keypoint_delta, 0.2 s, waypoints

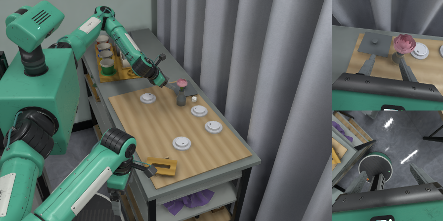R -120 820 620, -1 100 0, -19 0 -98, 110. L 25 949 1400, 63 68 38, 40 14 -91, 62. Base. Camera 1080, 0 63 78, 100 -1 0

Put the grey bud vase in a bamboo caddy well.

R500500500 L515504467515481506501497501 B500500500
